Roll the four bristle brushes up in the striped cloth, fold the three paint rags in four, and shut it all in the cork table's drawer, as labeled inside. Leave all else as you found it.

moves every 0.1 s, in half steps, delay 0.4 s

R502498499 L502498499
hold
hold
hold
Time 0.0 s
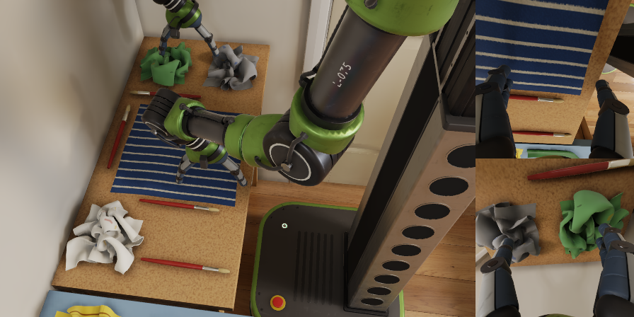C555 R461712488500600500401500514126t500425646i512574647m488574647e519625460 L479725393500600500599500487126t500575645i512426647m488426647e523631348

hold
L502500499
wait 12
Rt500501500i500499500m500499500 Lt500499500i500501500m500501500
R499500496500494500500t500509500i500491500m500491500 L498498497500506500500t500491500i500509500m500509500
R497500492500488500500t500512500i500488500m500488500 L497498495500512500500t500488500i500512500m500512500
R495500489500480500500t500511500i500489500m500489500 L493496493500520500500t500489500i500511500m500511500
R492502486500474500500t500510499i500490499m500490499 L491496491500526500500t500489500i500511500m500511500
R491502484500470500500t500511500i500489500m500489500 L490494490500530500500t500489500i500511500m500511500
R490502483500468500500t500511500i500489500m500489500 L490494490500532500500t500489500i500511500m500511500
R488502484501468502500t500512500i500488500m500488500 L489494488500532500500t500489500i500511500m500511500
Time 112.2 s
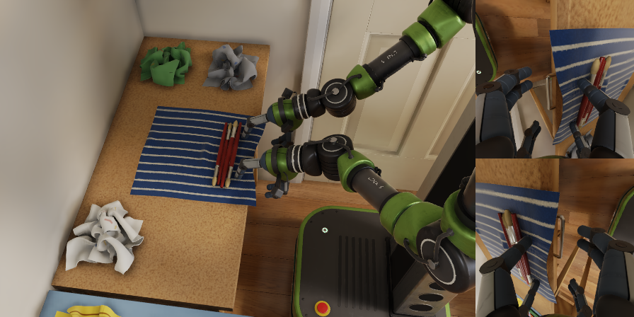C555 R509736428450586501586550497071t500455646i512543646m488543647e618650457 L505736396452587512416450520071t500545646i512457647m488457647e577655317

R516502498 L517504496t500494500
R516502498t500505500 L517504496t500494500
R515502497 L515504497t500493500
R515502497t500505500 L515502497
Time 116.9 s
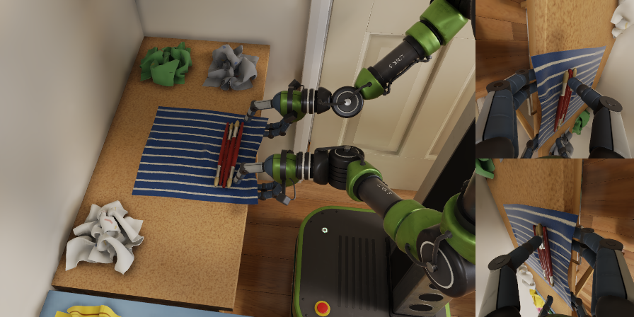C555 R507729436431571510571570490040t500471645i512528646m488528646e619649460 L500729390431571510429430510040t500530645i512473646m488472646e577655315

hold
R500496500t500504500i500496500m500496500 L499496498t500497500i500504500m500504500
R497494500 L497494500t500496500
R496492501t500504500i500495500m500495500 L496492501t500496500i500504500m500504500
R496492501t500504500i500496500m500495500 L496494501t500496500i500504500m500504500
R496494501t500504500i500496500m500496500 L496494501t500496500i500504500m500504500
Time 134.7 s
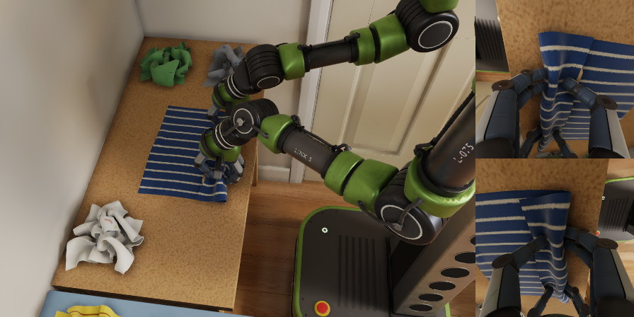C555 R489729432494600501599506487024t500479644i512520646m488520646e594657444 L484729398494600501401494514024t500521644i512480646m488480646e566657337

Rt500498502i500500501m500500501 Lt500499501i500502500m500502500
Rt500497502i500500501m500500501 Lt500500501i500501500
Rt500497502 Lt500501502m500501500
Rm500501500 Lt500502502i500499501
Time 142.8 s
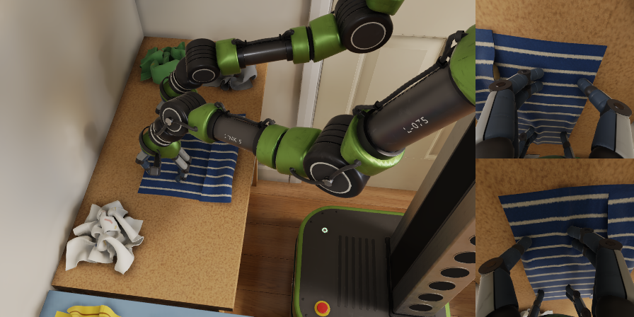C555 R460730438502600500599498483059t500454645i512527647m488534647e560653441 L453730401501600500401501514053t500545645i512476647m488475647e539649354

Ri500499499m500494499 Li500505500m500501499
R500504500m500493499 L502506499t500499500i500505500
Rm500494499 Li500505500
Rm500495500 Li500505500
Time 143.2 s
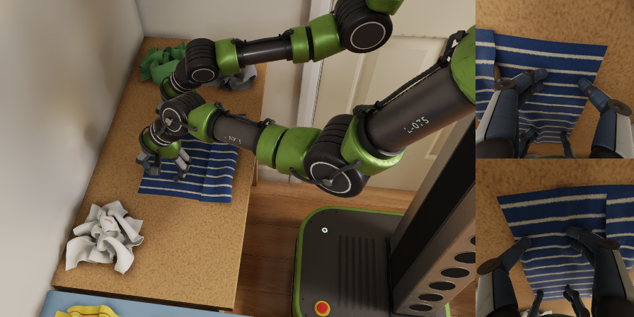C555 R460730438503600499599497483057t500454645i512525647m488530647e560653441 L453730401502600500401502514050t500546645i512482647m488476647e538649354

Rt500499500m500495500 Li500505500
Rm500495500 L503504498i500506500
Rm500495500 L503504498
R502506499m500495500 Lt500496501i500503499m500502500
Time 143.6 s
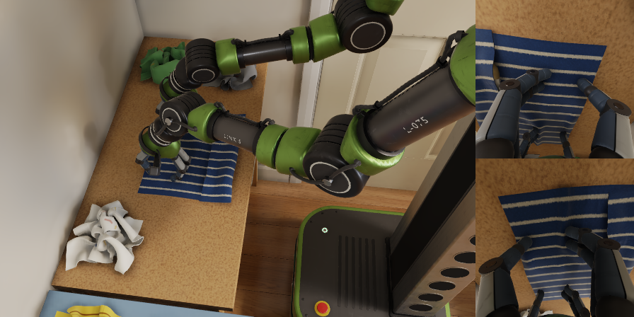C555 R460730438502600500599498483052t500455646i512525646m488524646e560653441 L452730401501600500401502514046t500544645i512487647m488477646e538649354

Rm500494500 Lt500492500i500505497m500504499
Rt500501500m500498499 Lt500489500i500507497m500506499
R500504500t500505500i500497500m500496499 Lt500490499m500505499
Rt500509500i500495499m500493498 Lt500491499i500504499m500505499
R502498499t500509500i500494499m500492498 L502498499500500500500t500502500i500501502m500502501
Rt500509499i500494499m500492498 L502498499m500502501
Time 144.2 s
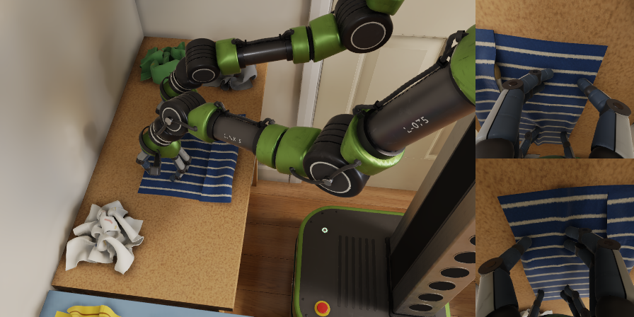C555 R460730438502600499599498483052t500454645i512524646m488521647e560653441 L453730401502600499401502514041t500543645i512491646m488479646e538649354

Rt500508499i500495499m500493498 Li500501502
Rt500507499i500494499m500493499 Li500504501m500504501
Rt500506499i500495499m500493499 Li500505500
Rt500505499i500495499m500494499 Lm500504500
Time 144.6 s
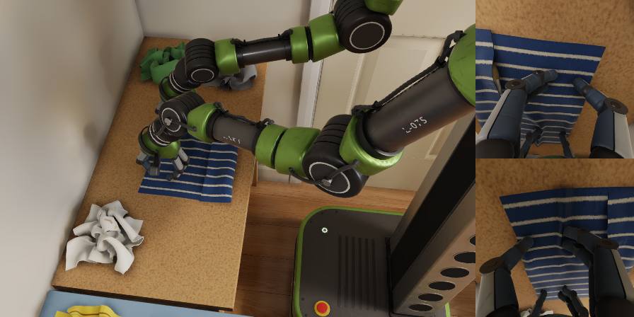C555 R460730438502600499599498483044t500459645i512521646m488518646e560653441 L452730401502600500401502514031t500538645i512495645m488483645e538649354

Rt500505500i500495500m500494499 Lm500506500
Rt500504500m500495499
Rt500504500i500496500m500495500 Lm500505500
Rt500504500i500496500m500495500 Lm500506499
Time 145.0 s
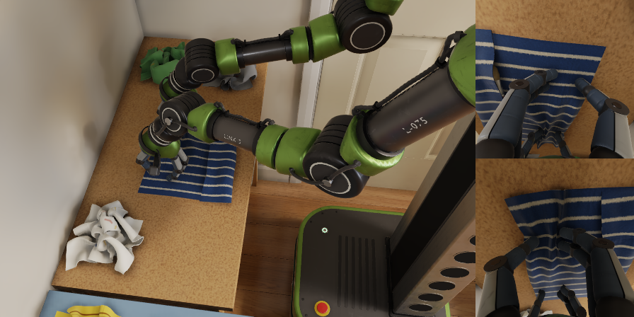C555 R460730438503600499599497483028t500468644i512515645m488511645e560653441 L452730401502600499401502514033t500541645i512496648m488486647e539649354

Ri500496500m500495500 Lm500506500
Rt500504500i500496500m500495499 Lm500505500
Ri500496500m500495499 Lm500505500
Rt500504499i500496499m500495499 Lt500498500i500502499m500501499
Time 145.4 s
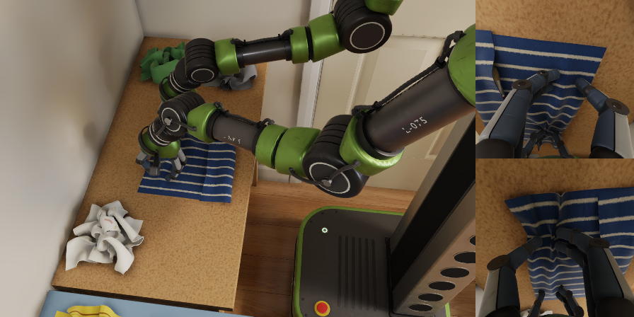C555 R460730438503600499599497483019t500472644i512510645m488506645e560653441 L452730401502600499401502514029t500541645i512499647m488491647e539649354

Ri500496499m500495499 Lt500494500i500504498m500503498
Rt500504499 Lt500490499i500506497m500504497
Ri500497500m500496499 Lm500504498
Lt500493499m500504498
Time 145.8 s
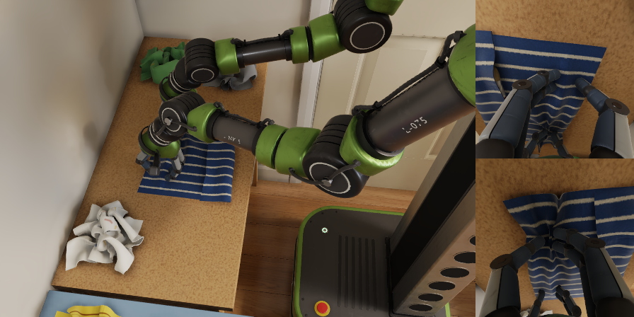C555 R460730438503600499599497483010t500477644i512505645m488501645e560653441 L452730401502600499401502514025t500541645i512500647m488497647e539649354

Rt500503500i500498500m500496499 Lt500495499m500504499
Ri500498500 Lm500504500
Lt500500501i500494503m500496503
Rt500503500i500498500 Lt500498502m500496503
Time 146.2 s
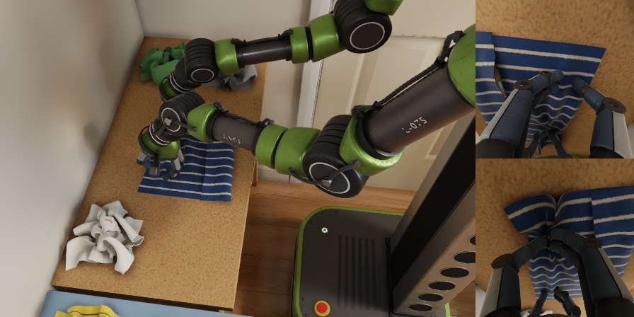C555 R460730438503600499599497483004t500479643i512502644m488499644e560653441 L452730401502600499401502514013t500533645i512505644m488501644e539649354

Ri500498500m500497500
Ri500498499 Lt500496501i500498501
Rt500503499i500497499 Lt500495500
Rm500498499 Lt500494500
